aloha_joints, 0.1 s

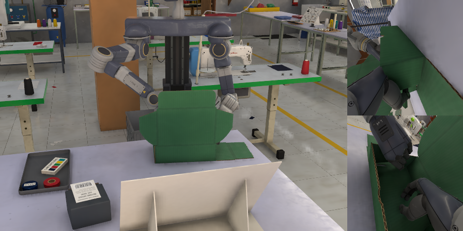R joints 25 89 -120 87 72 -26 28, 511 -20 16, 0 -1 -100, 66 75 -1, 15, tips 14 30 123, 23 60 124, 6 60 123, -10 40 61, -21 40 55. L joints 75 12 -83 102 45 -47 -104, 531 118 40, 84 8 -54, -9 100 1, 0, tips 17 -38 106, 19 -54 108, 6 -45 63, -10 -43 56, -22 -42 51. Torso joints 646. Base. Camera 1942 -94 732, -93 3 -36, 4 100 0
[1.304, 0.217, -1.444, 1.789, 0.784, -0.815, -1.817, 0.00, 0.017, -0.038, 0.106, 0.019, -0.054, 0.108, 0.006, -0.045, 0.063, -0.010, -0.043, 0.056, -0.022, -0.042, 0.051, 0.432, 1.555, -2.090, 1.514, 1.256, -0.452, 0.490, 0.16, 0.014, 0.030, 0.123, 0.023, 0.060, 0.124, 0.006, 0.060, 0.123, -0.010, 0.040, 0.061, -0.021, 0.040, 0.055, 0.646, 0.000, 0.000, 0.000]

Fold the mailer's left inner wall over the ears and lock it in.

[1.198, 0.297, -1.375, 1.782, 0.800, -0.836, -1.719, 0.00, 0.017, -0.037, 0.106, 0.019, -0.055, 0.108, 0.006, -0.044, 0.062, -0.011, -0.042, 0.056, -0.022, -0.041, 0.051, 0.430, 1.525, -2.101, 1.495, 1.219, -0.429, 0.502, 0.26, 0.015, 0.027, 0.125, 0.024, 0.067, 0.126, 0.006, 0.067, 0.126, -0.010, 0.039, 0.065, -0.021, 0.040, 0.058, 0.646, 0.000, 0.000, 0.000]
